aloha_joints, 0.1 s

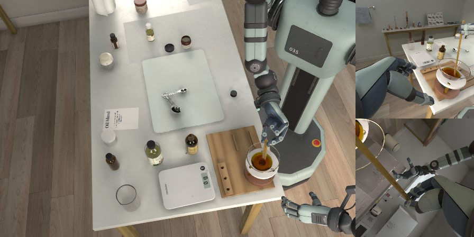R joints 145 -9 28 127 -26 58 -118, 491 76 279, 98 9 -18, -9 100 0, 5, tips 13 29 105, 20 46 106, 6 46 106, -8 36 47. L joints 109 44 40 62 -8 -68 -36, 556 234 197, -47 -56 -68, -76 65 0, 72, tips 13 3 105, 18 -82 105, 3 -82 106, -10 -82 102. Torso joints 684. Base. Camera 977 201 1196, -36 -37 -86, -63 78 -7
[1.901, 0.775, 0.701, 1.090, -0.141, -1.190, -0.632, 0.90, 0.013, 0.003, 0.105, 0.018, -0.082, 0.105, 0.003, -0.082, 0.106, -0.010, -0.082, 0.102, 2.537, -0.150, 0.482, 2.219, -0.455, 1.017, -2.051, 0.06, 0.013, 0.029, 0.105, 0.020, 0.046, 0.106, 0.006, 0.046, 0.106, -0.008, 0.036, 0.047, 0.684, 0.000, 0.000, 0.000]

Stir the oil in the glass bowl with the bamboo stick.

[1.900, 0.774, 0.701, 1.089, -0.140, -1.190, -0.631, 0.90, 0.013, 0.004, 0.104, 0.018, -0.082, 0.105, 0.003, -0.081, 0.105, -0.011, -0.082, 0.102, 2.525, -0.137, 0.419, 2.213, -0.562, 0.992, -2.131, 0.00, 0.014, 0.044, 0.100, 0.018, 0.039, 0.103, 0.005, 0.039, 0.102, -0.008, 0.035, 0.047, 0.684, 0.000, 0.000, 0.000]
